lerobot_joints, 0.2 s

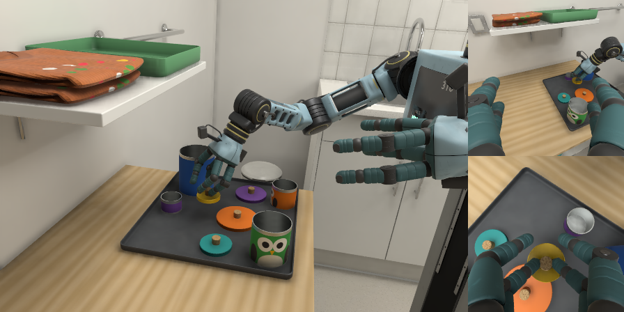R joints 53 15 -50 84 -145 79 -65, 615 -32 93, 49 21 -85, 38 -92 -1, 30, tips 19 -23 131, 19 23 131, -19 15 130, -19 -15 130. L joints -15 42 54 138 97 -71 70, 413 314 336, 79 -55 -27, -58 -81 -5, 112, tips 19 66 131, 19 -66 131, -19 -66 131, -19 66 131. Torso joints 644. Base. Camera 612 739 499, -8 -92 -39, -100 6 6
{"right_j1.pos": 52.6, "right_j2.pos": 15.1, "right_j3.pos": -50.4, "right_j4.pos": 83.7, "right_j5.pos": -144.7, "right_j6.pos": 79.3, "right_j7.pos": -64.8, "right_grip.pos": 27, "right_thumb_x.pos": 18.6, "right_thumb_y.pos": -23.0, "right_thumb_z.pos": 131.0, "right_index_x.pos": 18.6, "right_index_y.pos": 23.1, "right_index_z.pos": 131.3, "right_middle_x.pos": -18.6, "right_middle_y.pos": 15.0, "right_middle_z.pos": 130.0, "right_ring_x.pos": -18.6, "right_ring_y.pos": -14.9, "right_ring_z.pos": 130.0, "left_j1.pos": -15.4, "left_j2.pos": 41.9, "left_j3.pos": 54.3, "left_j4.pos": 138.0, "left_j5.pos": 97.4, "left_j6.pos": -70.6, "left_j7.pos": 69.8, "left_grip.pos": 100, "left_thumb_x.pos": 18.6, "left_thumb_y.pos": 66.1, "left_thumb_z.pos": 131.0, "left_index_x.pos": 18.6, "left_index_y.pos": -66.1, "left_index_z.pos": 131.0, "left_middle_x.pos": -18.6, "left_middle_y.pos": -66.1, "left_middle_z.pos": 131.0, "left_ring_x.pos": -18.6, "left_ring_y.pos": 66.1, "left_ring_z.pos": 131.0, "t1.pos": 643.5, "forward.pos": 0.0, "left.pos": 0.0, "turn_left.pos": 0.0}

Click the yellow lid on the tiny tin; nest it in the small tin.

{"right_j1.pos": 57.6, "right_j2.pos": 11.5, "right_j3.pos": -51.4, "right_j4.pos": 72.5, "right_j5.pos": -146.4, "right_j6.pos": 76.6, "right_j7.pos": -61.6, "right_grip.pos": 26, "right_thumb_x.pos": 18.6, "right_thumb_y.pos": -22.7, "right_thumb_z.pos": 131.3, "right_index_x.pos": 18.6, "right_index_y.pos": 23.2, "right_index_z.pos": 131.6, "right_middle_x.pos": -18.6, "right_middle_y.pos": 2.5, "right_middle_z.pos": 125.1, "right_ring_x.pos": -18.6, "right_ring_y.pos": -2.4, "right_ring_z.pos": 125.1, "left_j1.pos": -15.4, "left_j2.pos": 41.9, "left_j3.pos": 54.3, "left_j4.pos": 138.0, "left_j5.pos": 97.5, "left_j6.pos": -70.6, "left_j7.pos": 69.8, "left_grip.pos": 100, "left_thumb_x.pos": 18.6, "left_thumb_y.pos": 66.1, "left_thumb_z.pos": 131.0, "left_index_x.pos": 18.6, "left_index_y.pos": -66.2, "left_index_z.pos": 131.0, "left_middle_x.pos": -18.6, "left_middle_y.pos": -66.2, "left_middle_z.pos": 131.0, "left_ring_x.pos": -18.6, "left_ring_y.pos": 66.2, "left_ring_z.pos": 131.0, "t1.pos": 643.4, "forward.pos": 0.0, "left.pos": -0.1, "turn_left.pos": 0.0}
